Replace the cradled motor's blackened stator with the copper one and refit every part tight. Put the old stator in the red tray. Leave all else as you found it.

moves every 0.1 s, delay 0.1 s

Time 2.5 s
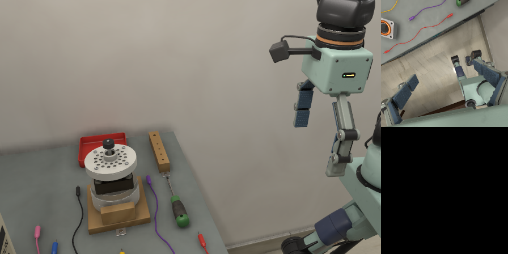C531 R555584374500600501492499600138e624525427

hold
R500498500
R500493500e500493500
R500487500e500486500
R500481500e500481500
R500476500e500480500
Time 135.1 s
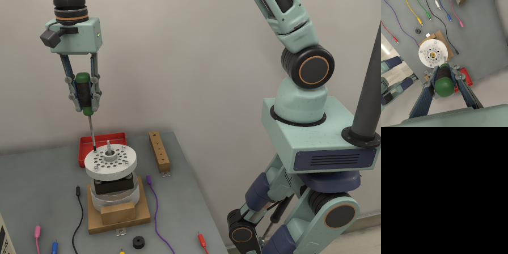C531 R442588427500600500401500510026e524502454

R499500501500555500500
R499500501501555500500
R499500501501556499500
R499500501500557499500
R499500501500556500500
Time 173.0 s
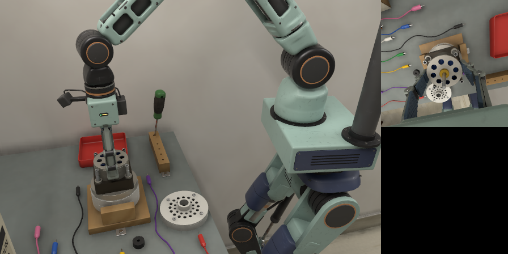C531 R453626421500600500472500596083e519506452

R500500500500500500490
R500500500500500500490
hold
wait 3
R500485500
R500468500
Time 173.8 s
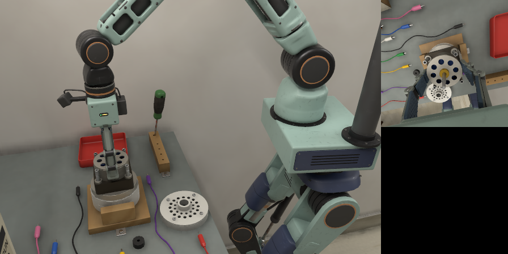C531 R453625421500600500472500596082e519506452

R500454501
R500448500
R497446499500499500500
R492451499500498500500
R474476499500495499500
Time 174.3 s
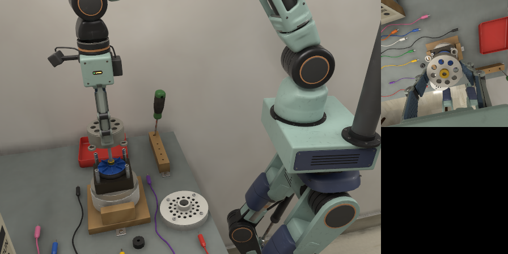C531 R452599421499600500471500596082e528499453

R457502498500492499500
R447519497500491500500
R449521497500491501500
R454526498500491501500
R458535499500492501500
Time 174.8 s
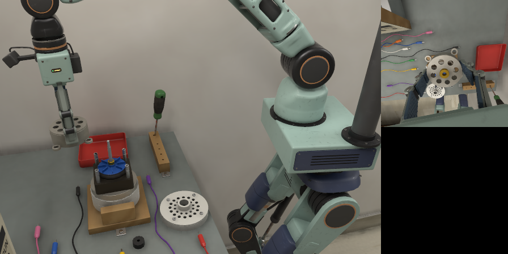C531 R429602420501600500457501590082e512513451

R466544499500494501500
R474547498500496502500
R481550498500497502500
R487553499500497501500
R492554500
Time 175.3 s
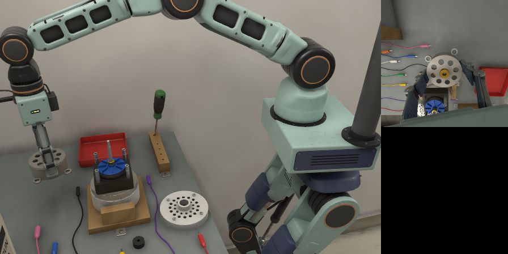C531 R415624419501600500449500586082e496535447

R495552500
R497545500
R499538500
R499527499
R500519499
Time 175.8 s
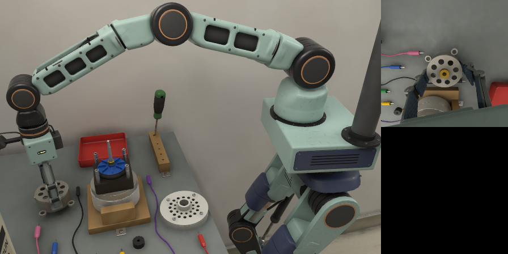C531 R413651419501600500448500585082e490549446

R500510500
hold
hold
R500501500500500500515
hold
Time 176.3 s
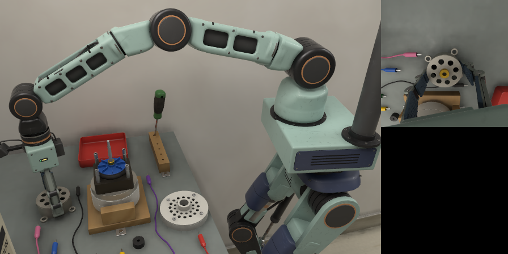C531 R413655419501600500448500585083e489552445

hold
hold
hold
hold
R500485500
R501469500
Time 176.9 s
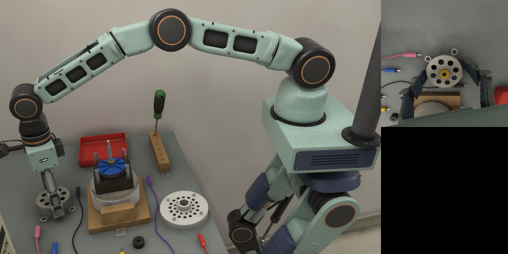C531 R413655419501600500448500585098e489552445

R503456500e509474507
R507452500500501500500
R513451501500502500500
R522454501500504500500
R531458502500506499500
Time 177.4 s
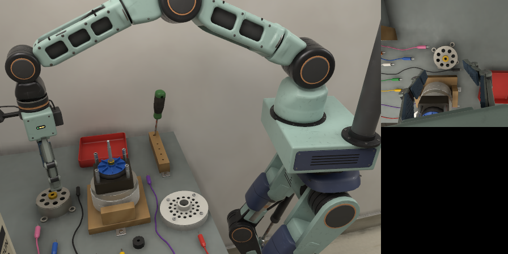C531 R417631419500600500450500587098e495537448

R537463502500507499500
R540466501500507499500
R541468502500507499500
R542468502500508499500
R541469502500508499500
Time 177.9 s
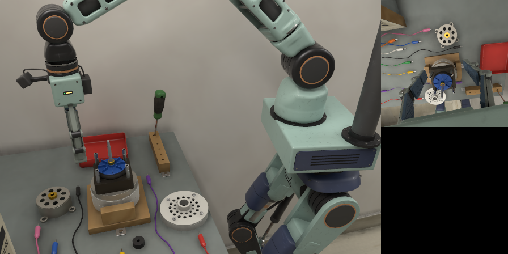C531 R437611420499600500462500592098e512512452

R539479501500507499500
R534494501501506499500
R521518501501504498500
R507536500
R499539500
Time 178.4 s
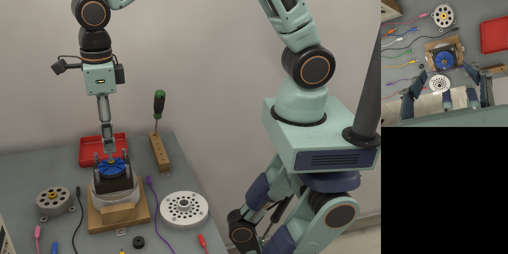C531 R454609421500600500472499596098e527500453

R499529500
R500514500
hold
hold
hold
R500500500500500500460
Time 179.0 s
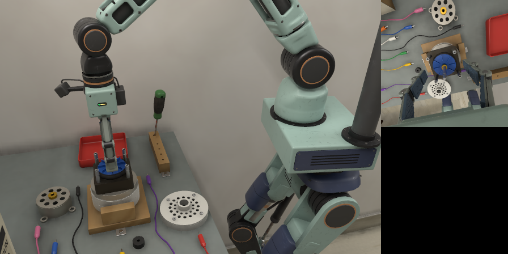C531 R453619421500600500472500596098e522504452

R500500500500500500460
R500500500500500500460
R500500500500500500460
R500500500500500500460
R500500500500500500460
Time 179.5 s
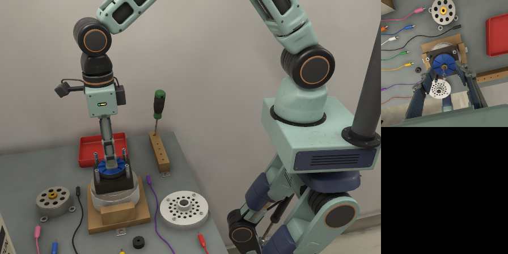C531 R453619421500600500472500596058e522504452

R500500500500500500460
R500500500500500500460
R500500500500500500460
hold
hold
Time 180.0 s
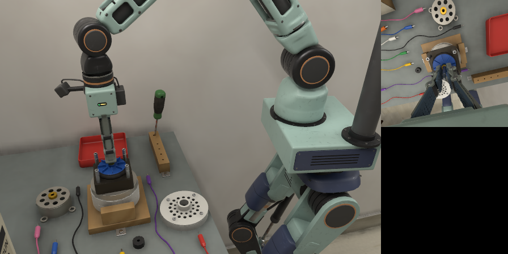C531 R453619421500600500472500596008e522504452

hold
hold
hold
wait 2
R500485501
R500469500
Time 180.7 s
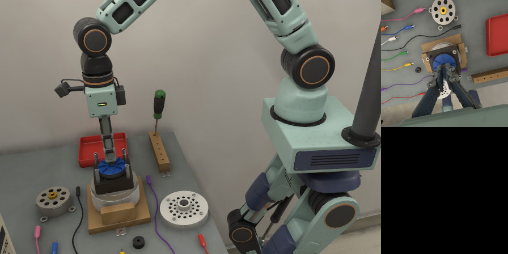C531 R453619421500600500472500596007e522504452

R500455500
R500447500
R501445500
R503448499
R515462497
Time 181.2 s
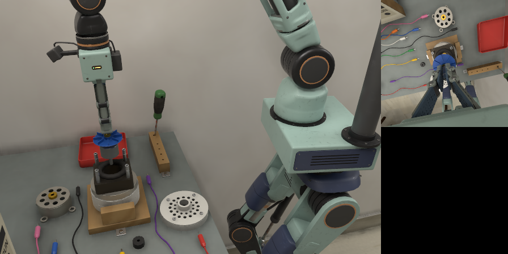C531 R453596421500600500472500596007e530498453

R529478495
R539500494
R543517493
R544526493
R544526493
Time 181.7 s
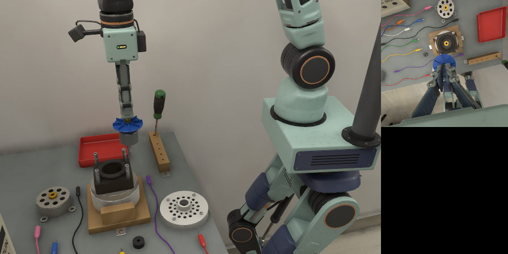C531 R469590419500600500472500596007e545491454

R544526492
R543527493
R539531494
R534535495
R521533496
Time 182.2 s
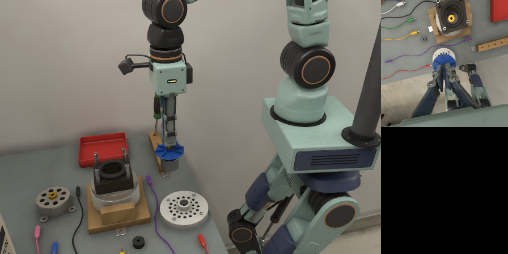C531 R492606415500600500472500596007e555488453

R509528498
R502516500
hold
hold
hold
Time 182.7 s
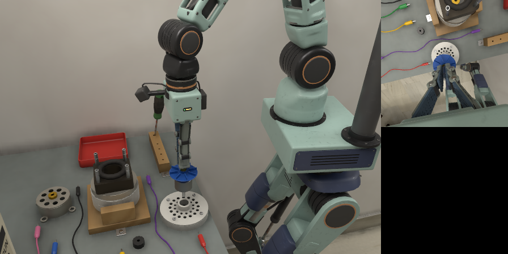C531 R498618414500600500471500596007e551489452

R500499500
R500504501
R500514503
R499522503
R499525501
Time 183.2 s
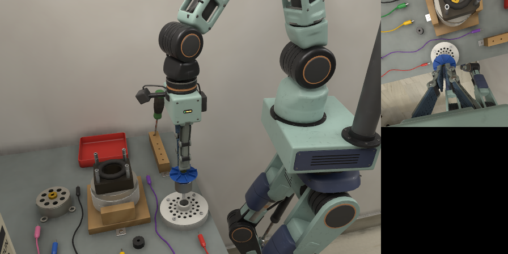C531 R498621414500600500472500596007e549490451

R500522500
R501516500
R500509500
R500503500
hold
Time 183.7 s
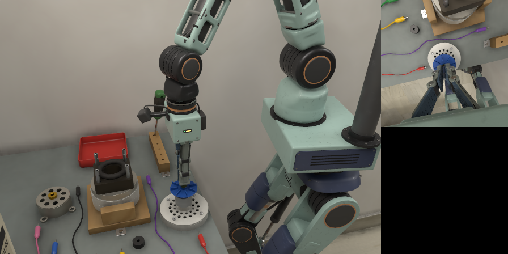C531 R497631415500600500471500596007e541493449

hold
R500501500501500500527
hold
hold
hold
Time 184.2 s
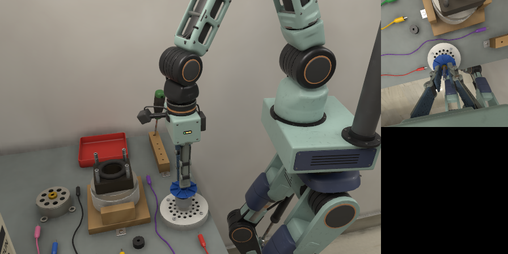C531 R497632415500600501471499596025e541493448

hold
hold
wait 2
R500485500500500500540
R500469500500500500540
R498457501499500500540
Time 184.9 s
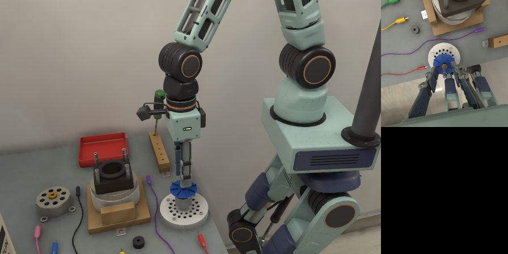C531 R497627415500600501471499596042e543493449

R492455502499500500540
R474469504500500500540
R457487506500500501537
R447499508500500501500e466511503
R446501509499500502500
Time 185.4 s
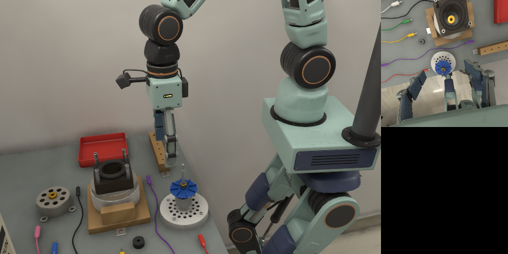C531 R484612417499600500471500596110e549490453

R446501509
R448503507499500502500
R452511507500500503500
R460520506500500503500
R476533503
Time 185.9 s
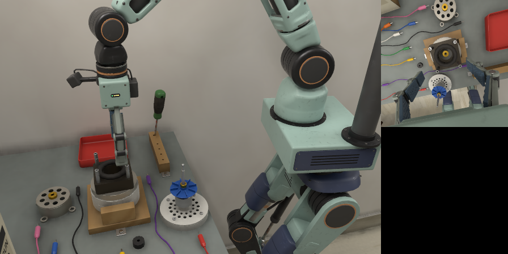C531 R457615421497600499471500596112e530498454

R492543501
R501540500
R501528499
R501514500
R501505500
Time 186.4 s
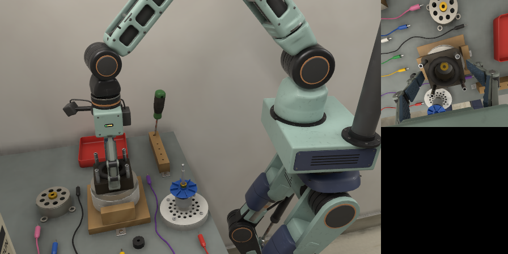C531 R453633421495600499471500596112e518507452

hold
hold
R499500500500500500460
R500500500500500500460
R500500500500500500460
R500500500500500500460
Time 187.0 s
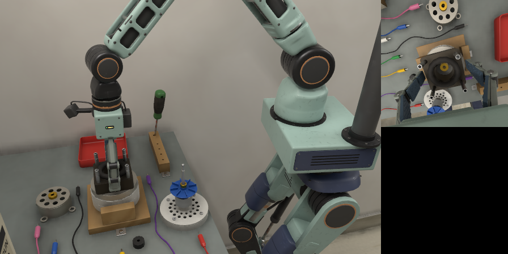C531 R453634421495600499471500596105e518507452

R500500500500500500460
R500500501500500500490
R500500501500500500490
R500500501500500500490
hold
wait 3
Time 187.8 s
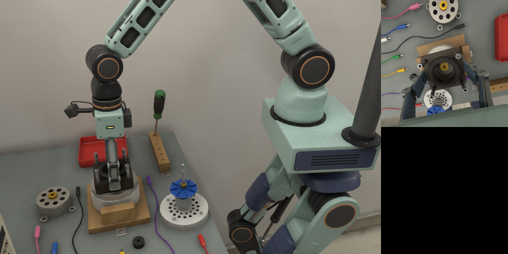C531 R453633421495600499471500596091e518507452

R500484500
R500467500
R500448500
R500439501500501501500
R498443505499504501500
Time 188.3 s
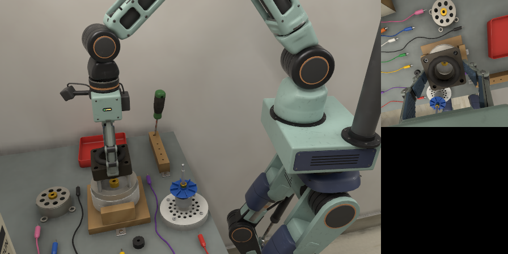C531 R453619421496600499471500596092e523503453

R496454511500508501500
R493476517500513500500
R491492521500517500500
R490501525500519500500
R490501525500519500500
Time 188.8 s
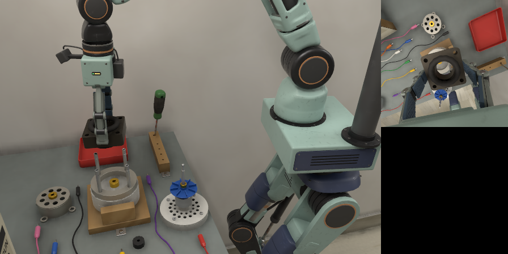C531 R450605429495600500493500600091e530498455

R491501524500519500500
R491501524500519500500
R490501525500519500500
R490500525500519500500
R491501525501519501500
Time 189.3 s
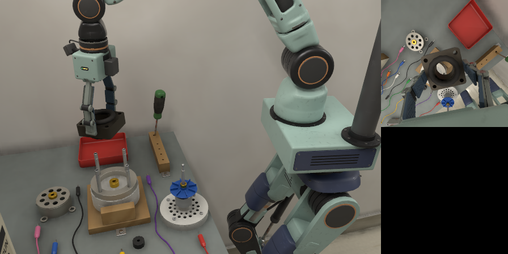C531 R445607441496600501526500597091e527500457

R491501525501519501500
R491501524500519500500
R491500525500519500500
R491501525500519500500
R491501524500519500500
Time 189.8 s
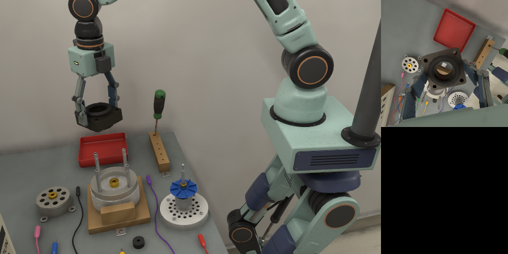C531 R439610456497600503561500579091e523503459

R490500524500519500500
R491501525500519500500
R491501525501519501500
R491503525501519501500
R490508524500519500500
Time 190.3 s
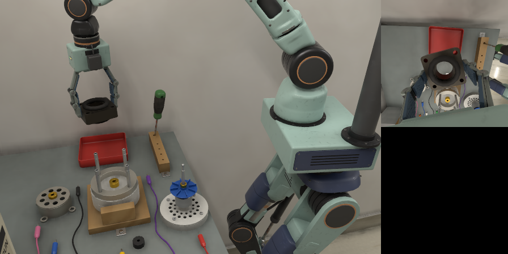C531 R434612469498600504585500552091e517507461

R491518523500519500500
R492532520500515500500e482518509
R495542514500511501500
R498541508500506501500
R500532502
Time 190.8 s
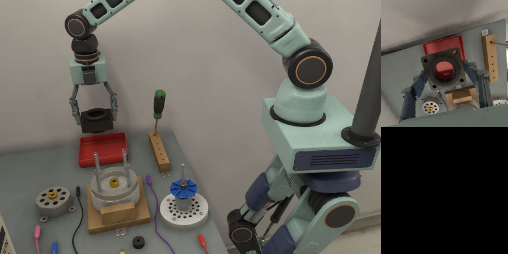C531 R430629480499600504597500526091e508516464

R500516500501500500500
hold
hold
hold
hold
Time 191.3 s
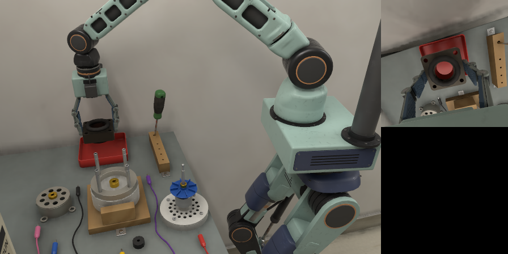C531 R430636480499600505597500525091e505520464

hold
R502496499
hold
hold
hold
R503509498501501501500
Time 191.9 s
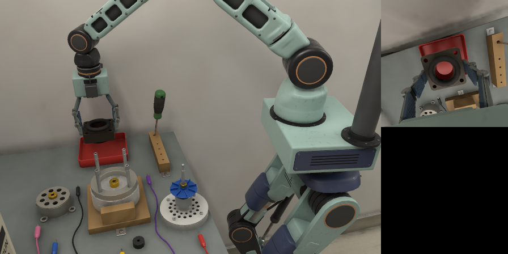C531 R430636480499600505597500525091e505520464

R506521496503502501500
R505526497503501501500
R502522499
R501517500
R501513500
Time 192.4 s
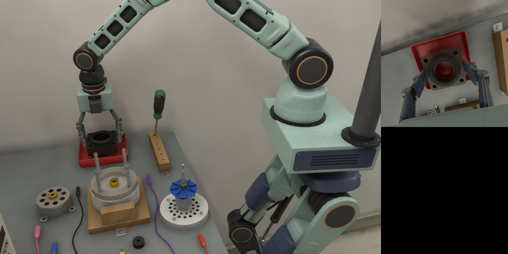C531 R432648479498600508597500524091e502523462

R500505499
hold
hold
R500501500500500500512
hold
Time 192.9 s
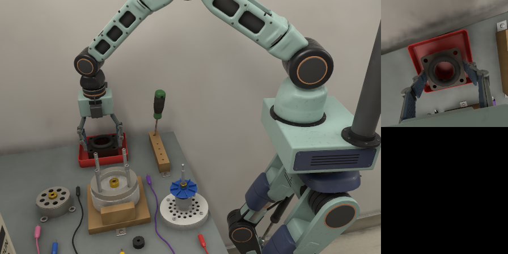C531 R432651479498600508597500524091e501525462

hold
hold
hold
hold
R501484500500500500508
R501467499
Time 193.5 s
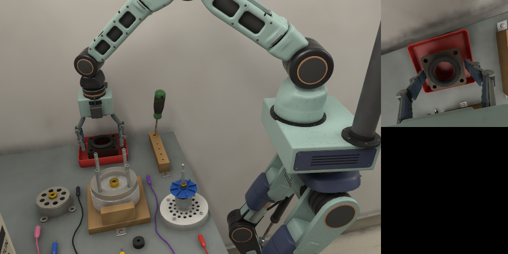C531 R432651479498600508597500524104e501525462

R501453497500499500500
R503449494500498500500
R506448488500495500500
R510451479500491499500
R514460468500487499500
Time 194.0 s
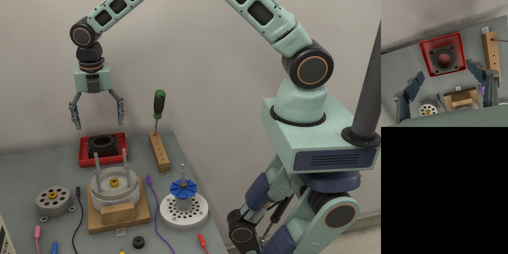C531 R433627476497600508596501528112e511513460

R518471459500485499500
R521482454500483499500
R522491451500481499500
R522498449500480499500
R522501448500480499500
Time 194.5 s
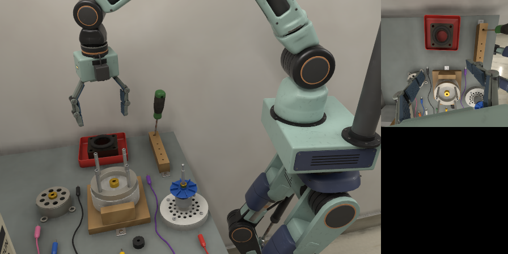C531 R443613454495600507584500554112e524502454

R522502448500480499500
R522503449500480499500
R522503450500481500500e508496492
R523503449499481500500
R522502449499480499500
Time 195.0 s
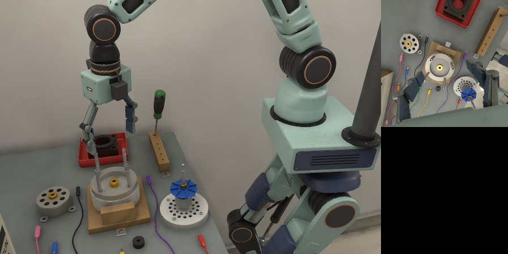C531 R455614427494600506558499581112e530499447

R522502449500480499500
R522502448500480499500
R523502449499480499500
R522503450499481500500
R522503450499481500500
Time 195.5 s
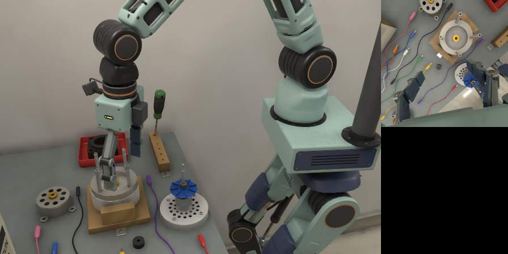C531 R467615399493600503524499597112e532499440

R523502449500480499500
R522502449500480499500
R523503449499481500500
R522503450499481500500
R522502449499480500500
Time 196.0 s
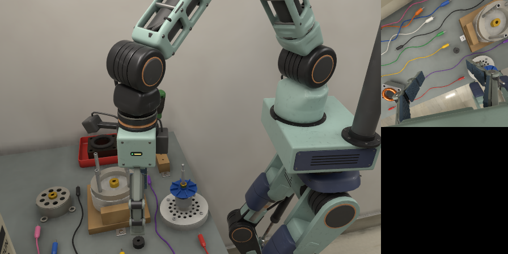C531 R479617371493600501487498599112e532503430

R522502449500480499500
R522502450500481499500
R522503450499481500500
R522503449499480500500
R523502449499480500500
